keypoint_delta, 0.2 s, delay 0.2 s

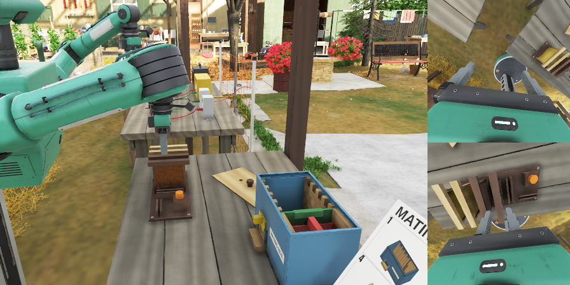R -166 403 1024, 0 100 -1, 12 0 -99, 34. L -338 195 1426, 0 100 0, 54 0 -84, 110. Base. Camera 576, 0 35 94, 100 1 0

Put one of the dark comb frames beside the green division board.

R500509498501500502502501502 L500500500500500500500500500 B500500500
